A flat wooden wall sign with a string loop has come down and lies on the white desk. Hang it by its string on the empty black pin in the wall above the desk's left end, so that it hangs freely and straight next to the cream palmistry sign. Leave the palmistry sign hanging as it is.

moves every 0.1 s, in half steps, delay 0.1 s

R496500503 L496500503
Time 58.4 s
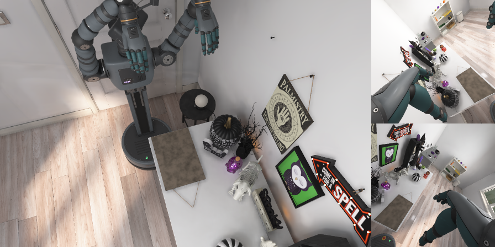C562 R458702428501600500529500404096t515488623i521606624m504606625r487607622l472604602e399697447 L516703451500600500471500596096t515512623i521394624m504394625r487393622l472396602e512710508

Rt507504501i500503499m500501500
Rt537527501i501509496m500509499r500504499
Rt558557487i503525486m500522495r499513495l497504497
Rt552583467i505531479m500539482r497528485l494509493
Rt513590453i505531475m500536479r495531480l490516486
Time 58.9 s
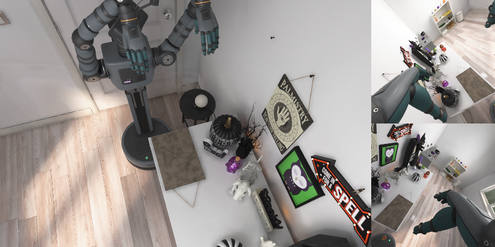C562 R458702428500600500529500404083t562523620i523620617m504621623r487615619l471605602e399697447 L516703451500600500471500596096t515512623i521394624m504394625r487393622l472396602e512710508

Rt487564462l491516485
Ri501505495m501507493l494508492
Rt488510495i500498502m501500500l497503496
Ri498478515m501488509r500496503l499500500
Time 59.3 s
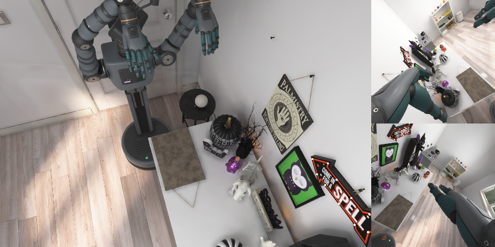C562 R458702428500600500529500404032t561600576i527643598m504650604r482642601l462618591e399697447 L516703451500600500471500596096t515512623i521394624m504394625r487393622l472396602e512710508

Rt501498502i497455514m500464515r502478513l501492504
Rt504496503i497446504m500446509r503455512l504473508
Rt505495503i498459494m500453500r503451504l506458502
Rm500468492r502461495l505464496
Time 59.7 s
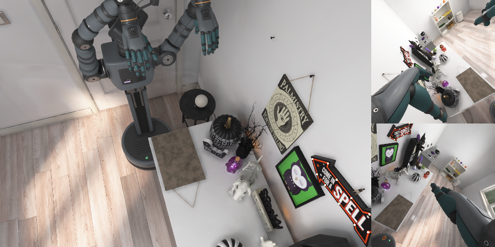C562 R458703428500600500529500404000t562598579i523592611m505606619r485609615l464599600e399697447 L516703451500600500471500596096t515512623i521394624m504394625r487393622l472396602e512710508

Ri500494496r501480494
hold
Rr501496497l500496497 Lr500501500
R493506496l501497497 L497502492498502499500t500494501i500506501m500506500r500506500l500504502
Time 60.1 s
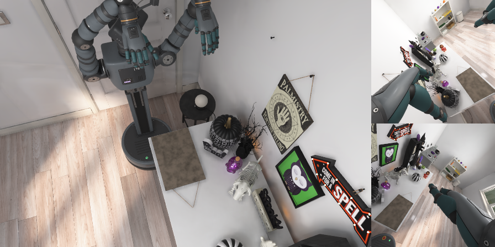C562 R458702428500600500529500404000t565596580i523581605m505584611r486580607l468571593e399697447 L516703451500600500471500596096t515512623i521394624m504394625r487393622l472396602e512710508

R491516486498498499500 L502510479494504499500t500489501i500511501m500512500r500512500l500509504
R489528474496498498500 L507522461488506501500t500489501i500512501m500512500r500512500
R486538463494498499500 L512532443484508501500t500487500i500512500m500512500r500512500
R481548454494496499500 L518542428479512500500t500488500i500511500m500512500r500512500l501505503
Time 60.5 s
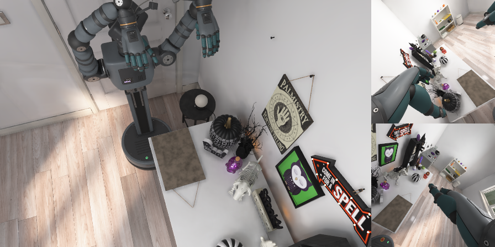C562 R456707424501600498530498405000t565596580i523581605m505584611r487579606l469569591e392698441 L517706444500600494474506596080t515501624i521406626m504405625r488405622l472404606e517713508

R480556449494496499500 L519548422477514501500t500488500i500511500m500512500r500512500l501510503
R481560447492496498500 L516554418475514500500t500497500i500501500m500501500r500506500
R481562447492496498500 L513558419475514500500t500489500i500504500m500502500r500505500l500509501
R481562447492496498500 L512562422476512503500t500499500m500503500l500503500
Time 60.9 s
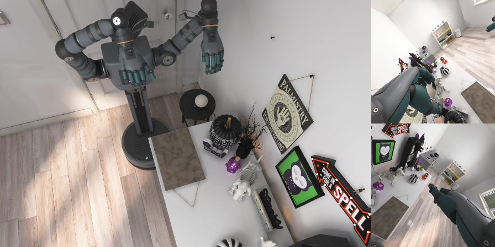C562 R453720412502600493533493406000t565596580i523581605m505584611r487579606l469568591e381702431 L522718425498597477484522596060t515490624i521416626m504415625r488417622l473414609e527723506

R482562448492496498500e462522469 L511568424478512504500t500496500i500504500r500503500l500503500
R485562447492496498500e468522472 L509572428478512502500t500501500i500501500m500501500l500502500
R487562448492496498500 L504578432478512502500t501487498i500506499m500502499
R489564449492496498500 L502582436478512504500t500499500i500502500m500502500
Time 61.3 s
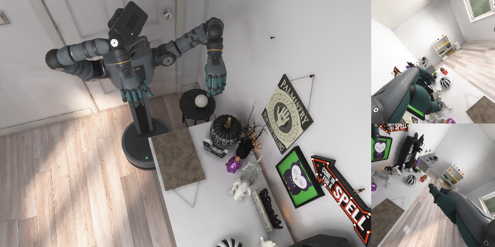C562 R450734399504599487536487407000t565596580i523581605m505584611r487579606l469568591e373707424 L525733408493592462493537592053t515486624i521419626m504418625r488420622l473418609e536736503

R489564449491496500500 L500584441476512503500t500492499i500505499m500504499
R492566451491496500500 L498590449476512503500t499506500i500498500m500501500
R496566452492496498500 L494594456473512504500t500504500
R499568454490496497500 L492598464473510504500
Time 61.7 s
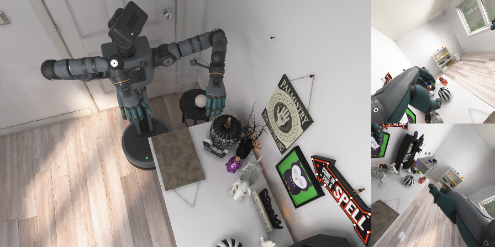C562 R449748387505598481539481410000t565596580i523581605m505584611r487579606l469568591e369713417 L525752394486584448500553585045t515481624i521422625m504421625r488420622l473418609e541752501

R501570455490496497500e496526473 L490602472473506504500
R505572457492494498500e505524473 L486604484471504503500
R510570460492494498500 L482606495470504502500
R515570463492496498500 L480606508470502502500
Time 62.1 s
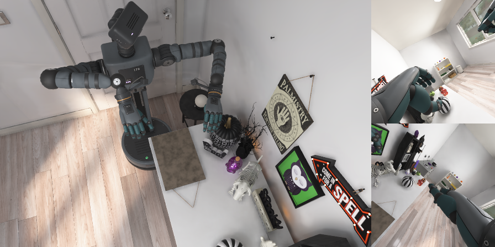C562 R451766376507597475542474413000t565596580i523581605m505584611r487579606l469568591e369719411 L522778387481569430503572570049t515485624i521420625m504421625r488420622l473418609e541770503

R519572465490496497500 L477604517470498500500
R524574467490496497500 L474602532470494500500
R527572471492496498500 L471600541470492500500
R532570474492496498500 L469594549473490499500
